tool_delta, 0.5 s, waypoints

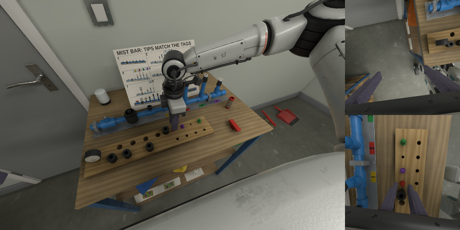R 4 402 299, 0 100 0, 24 0 -97, 30. L -444 276 38, 0 100 0, 95 0 31, 128. Base. Head -18 49. Camera 465, 0 75 66, 100 0 0

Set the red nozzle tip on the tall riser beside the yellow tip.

R500499528 L500500500
